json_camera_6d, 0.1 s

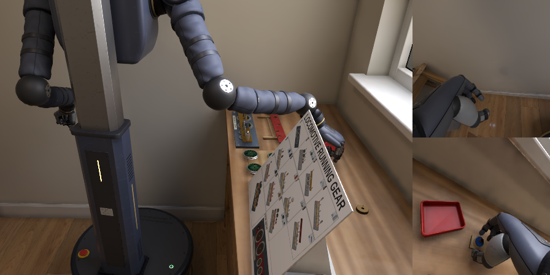R 421 70 1181, 0 87 49, 96 14 -23, 22, tips 15 22 124, 15 73 126, 6 44 74, -10 40 66, -21 39 60. L -596 -36 1515, -1 87 49, 59 40 -71, 10, tips 15 -29 124, 15 -64 126, 6 -44 74, -10 -40 66, -22 -39 59. Base. Camera 1418, 1 -87 -49
{"right": {"position": [0.421, 0.070, 1.181], "rotation": [0.272, -0.470, 0.840, 0.962, 0.137, -0.235], "gripper": 0.022, "thumb": [0.015, 0.022, 0.124], "index": [0.015, 0.073, 0.126], "middle": [0.006, 0.044, 0.074], "ring": [-0.010, 0.040, 0.066], "little": [-0.021, 0.039, 0.060]}, "left": {"position": [-0.596, -0.036, 1.515], "rotation": [0.809, -0.281, 0.516, 0.587, 0.395, -0.706], "gripper": 0.010, "thumb": [0.015, -0.029, 0.124], "index": [0.015, -0.064, 0.126], "middle": [0.006, -0.044, 0.074], "ring": [-0.010, -0.040, 0.066], "little": [-0.022, -0.039, 0.059]}, "base": [0.000, 0.000, 0.000]}

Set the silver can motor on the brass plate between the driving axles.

{"right": {"position": [0.421, 0.070, 1.181], "rotation": [0.272, -0.470, 0.840, 0.962, 0.137, -0.235], "gripper": 0.018, "thumb": [0.015, 0.025, 0.124], "index": [0.015, 0.068, 0.126], "middle": [0.006, 0.043, 0.074], "ring": [-0.010, 0.041, 0.065], "little": [-0.021, 0.039, 0.060]}, "left": {"position": [-0.596, -0.036, 1.515], "rotation": [0.809, -0.281, 0.516, 0.587, 0.396, -0.706], "gripper": 0.010, "thumb": [0.015, -0.029, 0.124], "index": [0.015, -0.064, 0.125], "middle": [0.006, -0.044, 0.074], "ring": [-0.010, -0.040, 0.066], "little": [-0.021, -0.039, 0.059]}, "base": [0.000, 0.000, 0.000]}
